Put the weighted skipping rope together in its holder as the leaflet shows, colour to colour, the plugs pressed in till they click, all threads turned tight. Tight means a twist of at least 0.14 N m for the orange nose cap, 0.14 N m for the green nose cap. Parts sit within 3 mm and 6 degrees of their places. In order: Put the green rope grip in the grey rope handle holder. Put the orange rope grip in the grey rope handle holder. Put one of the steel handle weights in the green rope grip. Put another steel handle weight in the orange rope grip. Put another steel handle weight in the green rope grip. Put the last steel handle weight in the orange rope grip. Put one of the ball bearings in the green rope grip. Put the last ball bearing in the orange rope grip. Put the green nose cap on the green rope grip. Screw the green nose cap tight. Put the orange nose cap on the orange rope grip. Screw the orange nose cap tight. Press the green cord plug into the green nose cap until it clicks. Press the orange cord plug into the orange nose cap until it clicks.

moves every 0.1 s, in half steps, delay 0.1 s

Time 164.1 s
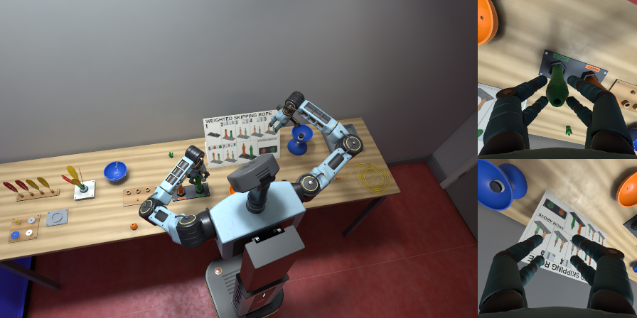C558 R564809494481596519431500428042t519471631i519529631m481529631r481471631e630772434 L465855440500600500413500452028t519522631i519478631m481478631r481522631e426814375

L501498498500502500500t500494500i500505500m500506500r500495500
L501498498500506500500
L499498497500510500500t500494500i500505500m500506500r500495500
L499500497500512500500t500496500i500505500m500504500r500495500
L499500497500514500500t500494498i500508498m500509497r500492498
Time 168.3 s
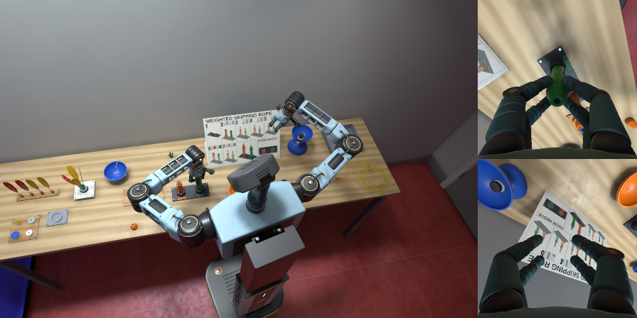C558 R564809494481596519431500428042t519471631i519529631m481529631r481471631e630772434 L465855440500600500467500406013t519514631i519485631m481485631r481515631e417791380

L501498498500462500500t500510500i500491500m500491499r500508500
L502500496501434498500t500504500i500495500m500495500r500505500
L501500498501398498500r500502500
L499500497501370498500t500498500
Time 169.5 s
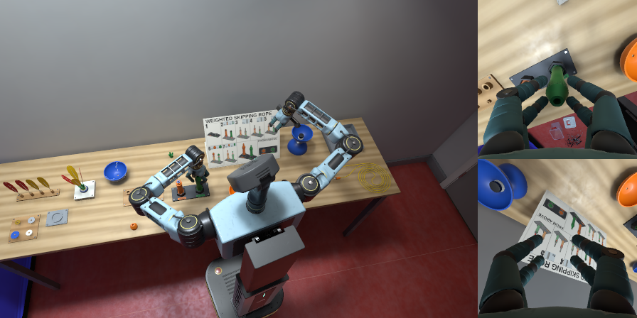C558 R564809494481596519431500428042t519471631i519529631m481529631r481471631e630772434 L465855440500600500599500484028t519522631i519478631m481478631r481522631e418796379

L499500497500332500500
L499500497500332500500
L500500496501332498500
L499498497501334498500
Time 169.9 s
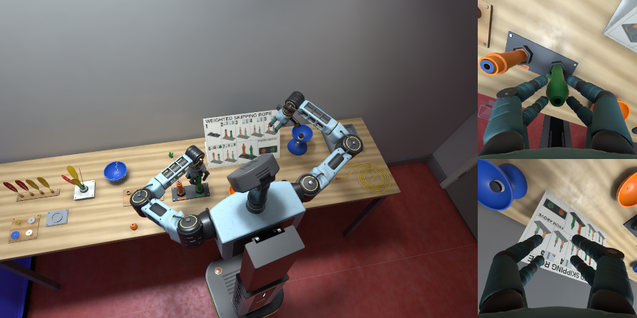C558 R564809494481596519431500428042t519471631i519529631m481529631r481471631e630772434 L465855440500600500575500566027t519522631i519478631m481478631r481522631e419800378

L499498497501334498500
L501500498500334500500
L501500498500332500500
L501500498498332499500
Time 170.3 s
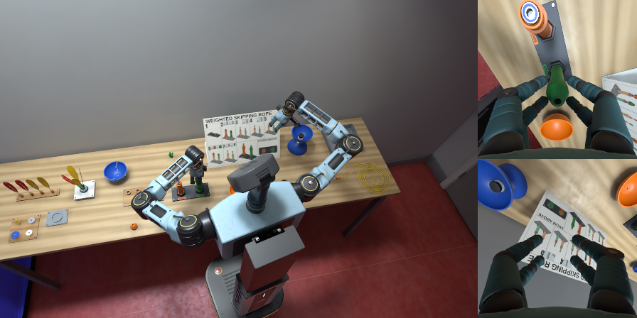C558 R564809494481596519431500428042t519471631i519529631m481529631r481471631e630772434 L465855440500600501498499600027t519522631i519478631m481478631r481522631e420803377

L499500497501332498500
L499498497501334498500
L499500497501334498500
L499498497499334497500
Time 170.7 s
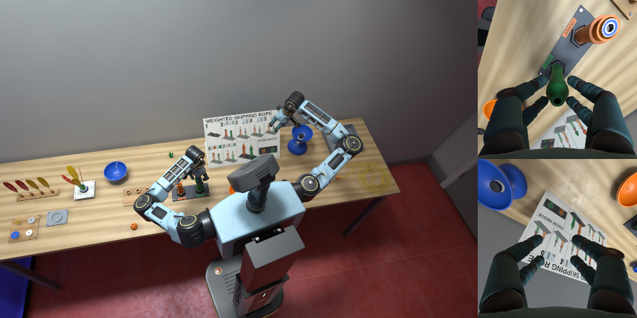C558 R564809494481596519431500428042t519471631i519529631m481529631r481471631e630772434 L465855440500600501416500554027t519522631i519478631m481478631r481522631e422808376

L499500497499332497500
L499500497498340499500
L499500497500382500500
L499500497500430500500
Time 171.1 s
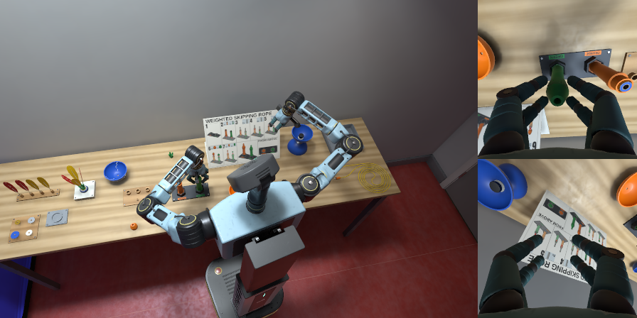C558 R564809494481596519431500428042t519471631i519529631m481529631r481471631e630772434 L465855440500600500402501480027t519522631i519478631m481478631r481522631e424812375

hold
hold
L499498497
hold
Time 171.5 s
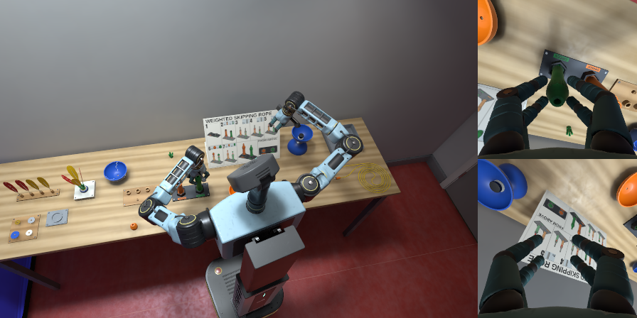C558 R564809494481596519431500428042t519471631i519529631m481529631r481471631e630772434 L465855440500600500412500452027t519522631i519478631m481478631r481522631e425813375

Lt500495500i500505500m500505500r500495500
L499498497500504500500
L499500497500506500500t500495500i500505500m500505500r500495500
L499500497500508500500t500496500i500505500m500505500r500495500
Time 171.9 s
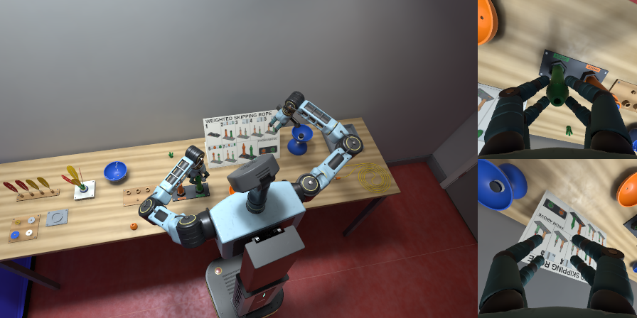C558 R564809494481596519431500428042t519471631i519529631m481529631r481471631e630772434 L465855440500600500412500453019t519517631i519482631m481482631r481518631e425813375

L499500497500510500500t500495499i500507498m500508498r500492498
L499498497500514500500t500498500i500502500m500503500r500497500
L499498497500522500500t500494497i500510496m500509496r500490496
L499498497500536500500t500489496i500517493m500516493r500483493
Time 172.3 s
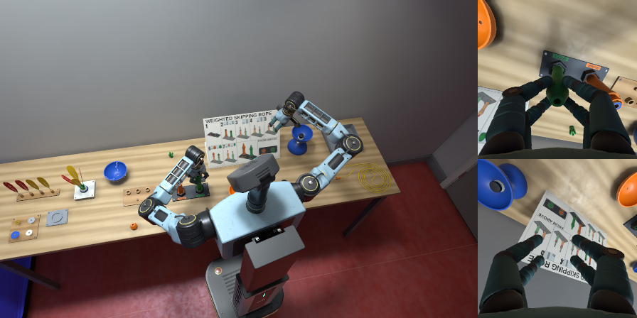C558 R564809494481596519431500428042t519471631i519529631m481529631r481471631e630772434 L465855440500600500409500457013t519514631i519485631m481486631r481515631e425813375

L499498497502556501500t500489495i500518492m500517492r500482492
L500498496502586501500m500514494
L500498496502612501500t499492497i500515494m500512495r500486494
L499498497500632500500t499494498i500513495m500510496r500488495
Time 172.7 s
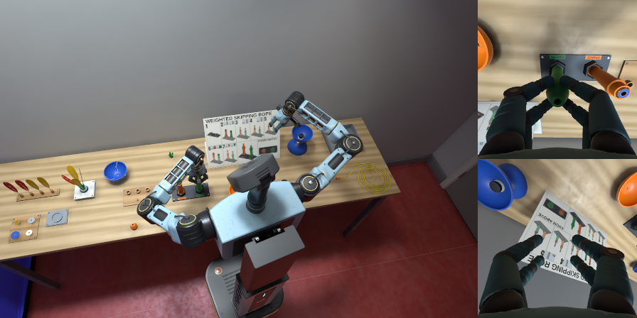C558 R564809494481597518431500428042t519471631i519529631m481529631r481471631e630772434 L465855440500600501401500487007t520511629i519488630m481489629r481512630e424812375

L499498497500640500500i500512495r500489495
L499498497500644500500t499495498i500511496m500508497r500490496
L499498497500644500500t499496499i500509497m500506498r500492497
L499498497502646501500t499497499i500508497m500505498r500494497
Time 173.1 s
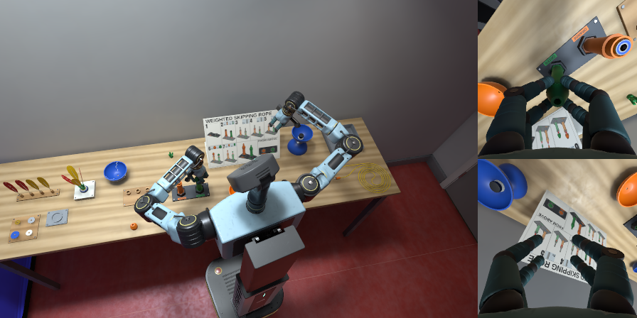C558 R564809494481596519431500428042t519471631i519529631m481529631r481471631e630772434 L465855440501600500423500564008t519512630i519487630m481489630r481512630e422807376

L499498497501646503500i500507497m500504498r500494498
L499498497502646501500t499498500i500505498m500503499r500496499
L499498497502644501500t499499500m500502500r500496499
L499498497500644500500i500504499m500501500r500497499
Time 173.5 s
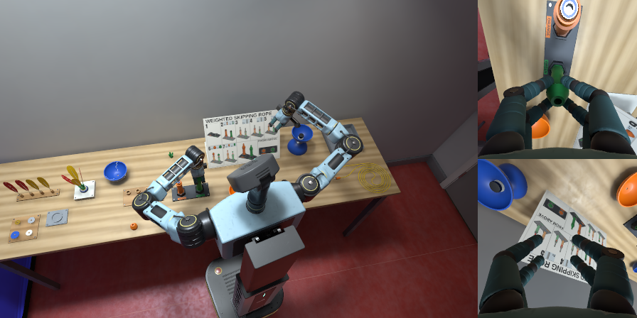C558 R564809494481596519431500428042t519471631i519529631m481529631r481471631e630772434 L465855440500600500479500598009t519512630i519487630m481488630r481513630e420804377

L499498497500644500500i500503499r500497499
L499500497499646502500t499500500i500502499m501500500r500498499
L499500497502646501500m500499500r500499499
L499498497502646501500i500502499r500499500
